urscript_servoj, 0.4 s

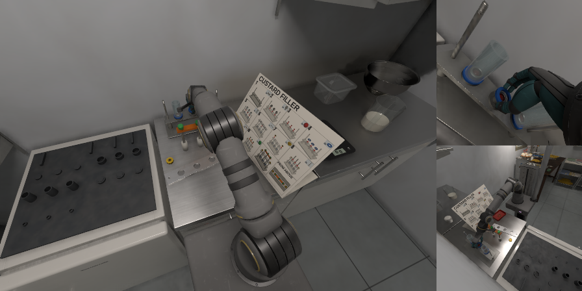R joints -11 51 -16 68 22 17 -14, 706 21 104, 16 -4 -99, 99 1 16, 32, tips 14 15 105, 20 58 105, 5 61 105. Torso joints 595. Base. Head -19 52. Camera 12 134 691, 59 -21 -78, -33 -94 0
servoj([-0.1911, 0.8865, -0.2720, 1.1891, 0.3797, 0.2935, -0.2383])
rq_move(155)
set_thumb([0.014, 0.015, 0.105])
set_index([0.020, 0.058, 0.105])
set_middle([0.005, 0.061, 0.105])
set_torso([0.595])
set_base([0.000, 0.000, 0.0000])
set_head([-0.3383, 0.8992])

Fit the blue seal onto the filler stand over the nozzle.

servoj([-0.1780, 0.9030, -0.2507, 1.1973, 0.3860, 0.2641, -0.2494])
rq_move(201)
set_thumb([0.014, 0.019, 0.104])
set_index([0.020, 0.057, 0.105])
set_middle([0.005, 0.057, 0.104])
set_base([0.000, 0.000, -0.0001])
